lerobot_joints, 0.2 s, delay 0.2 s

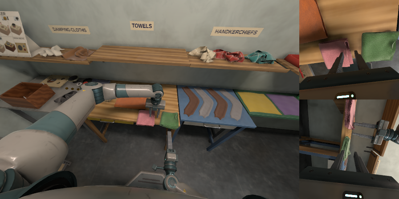R joints -9 26 -63 117 -80 -66 -2, 421 -94 821, 99 -1 -11, 11 0 99, 40. L joints 70 16 -92 93 70 -86 76, 566 16 828, 0 4 -100, -4 -100 -4, 44. Torso joints 763. Base. Camera 133 7 1487, 67 7 -74, 10 -100 0
{"right_j1.pos": -9.0, "right_j2.pos": 25.7, "right_j3.pos": -63.0, "right_j4.pos": 116.9, "right_j5.pos": -80.4, "right_j6.pos": -66.3, "right_j7.pos": -2.4, "right_grip.pos": 31, "left_j1.pos": 70.2, "left_j2.pos": 16.2, "left_j3.pos": -92.0, "left_j4.pos": 93.1, "left_j5.pos": 70.0, "left_j6.pos": -85.8, "left_j7.pos": 76.1, "left_grip.pos": 34, "t1.pos": 763.4, "forward.pos": 0.0, "left.pos": 0.0, "turn_left.pos": 0.0}

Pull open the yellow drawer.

{"right_j1.pos": -9.0, "right_j2.pos": 25.7, "right_j3.pos": -63.0, "right_j4.pos": 116.9, "right_j5.pos": -80.4, "right_j6.pos": -66.3, "right_j7.pos": -2.4, "right_grip.pos": 31, "left_j1.pos": 73.1, "left_j2.pos": 17.2, "left_j3.pos": -90.7, "left_j4.pos": 98.0, "left_j5.pos": 70.7, "left_j6.pos": -88.5, "left_j7.pos": 76.8, "left_grip.pos": 34, "t1.pos": 763.4, "forward.pos": 0.0, "left.pos": 0.0, "turn_left.pos": 0.0}
